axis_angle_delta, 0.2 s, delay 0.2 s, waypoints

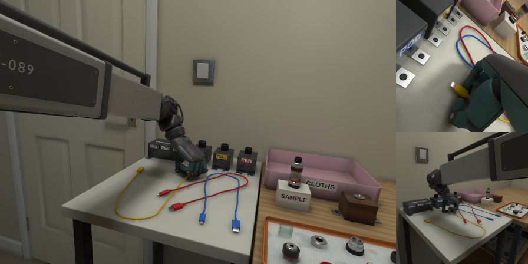R 717 -149 -6, 2 10 -99, -17 -98 -10, 6, tips 17 29 104, 19 63 101, 6 36 87, -8 31 78, -18 33 70. Base. Camera 36 -300 302, 96 18 -22, 20 -98 6

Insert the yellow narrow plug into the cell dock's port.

position: 0.0 0.1 -0.6; rotation: 0.99 0.07 0.12 0.6; gripper: 0.1; thumb: 0.0 0.6 0.0; index: 0.0 -0.4 0.3; middle: 0.0 0.0 0.0; ring: 0.0 0.0 0.0; little: 0.0 0.0 0.1
base: 0.0 0.0 0.0
